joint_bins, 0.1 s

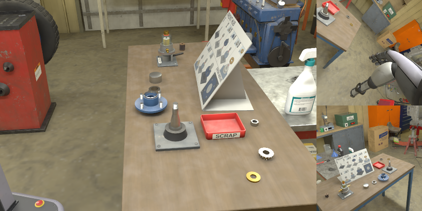R joints 147 70 74 83 96 93 -167, 460 -365 367, 0 0 -100, 100 0 0, 81, tips 13 -10 103, 18 89 104, 3 90 105, -11 90 102. Torso joints 741. Base. Camera 952 -744 619, -22 83 -52, 97 24 -3

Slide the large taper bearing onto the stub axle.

128 128 128 128 128 128 128 255 128 128 128 128 128 128 128 128 128 128 128 128 128 137 115 138
